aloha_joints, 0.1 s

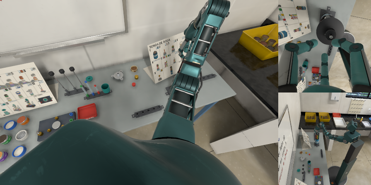R joints -18 64 76 15 -102 165, 626 206 1179, 1 0 -100, -76 -65 -1, 40, tips 0 -28 153, 25 14 153, -24 14 153. Torso joints 712. Base. Head 43 57. Camera 82 46 1593, 40 37 -84, 68 -74 0
[-0.316, 1.121, 1.330, 0.256, -1.780, 2.883, 0.27, 0.000, -0.028, 0.153, 0.025, 0.014, 0.153, -0.024, 0.014, 0.153, 0.712, 0.000, 0.000, 0.000, 0.743, 0.999]

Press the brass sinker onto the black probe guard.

[-0.397, 1.060, 1.397, 0.272, -1.799, 2.867, 0.27, 0.000, -0.028, 0.153, 0.025, 0.014, 0.153, -0.024, 0.014, 0.153, 0.712, 0.000, 0.000, 0.000, 0.742, 0.999]
